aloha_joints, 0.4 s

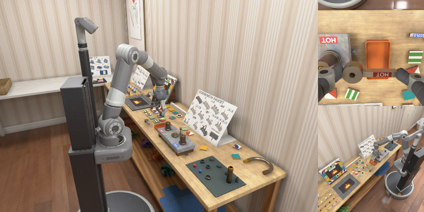R joints -22 15 27 111 -24 65 -69, 391 348 170, -1 2 -100, -22 97 2, 82, tips 0 -56 176, 30 96 176, 0 50 178, -30 95 176. Torso joints 622. Base. Camera 159 -1099 822, 14 91 -39, 99 -16 -1
[-0.383, 0.260, 0.473, 1.931, -0.426, 1.133, -1.197, 0.54, 0.000, -0.056, 0.176, 0.030, 0.096, 0.176, 0.000, 0.050, 0.178, -0.030, 0.095, 0.176, 0.622, 0.000, 0.000, 0.000]

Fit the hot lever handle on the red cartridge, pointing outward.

[-0.256, 0.217, 0.440, 1.980, -0.395, 1.129, -1.417, 0.44, 0.000, -0.040, 0.174, 0.030, 0.095, 0.176, 0.000, 0.025, 0.175, -0.030, 0.095, 0.176, 0.622, 0.000, 0.000, 0.000]
